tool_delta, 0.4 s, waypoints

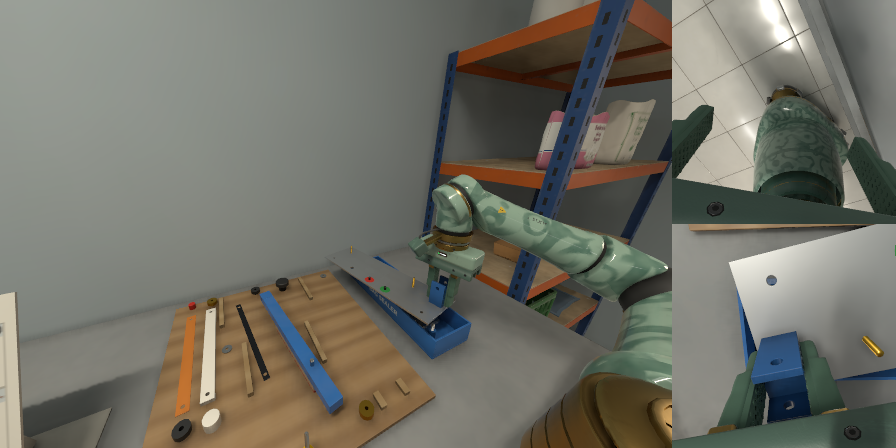R 222 310 395, 0 100 -1, -61 1 79, 28. L -368 361 -223, 6 100 -5, 25 3 97, 110. Base. Head -46 20. Camera 424, 0 35 94, 100 0 0

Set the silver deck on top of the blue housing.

R490474508498501522472 L500500500
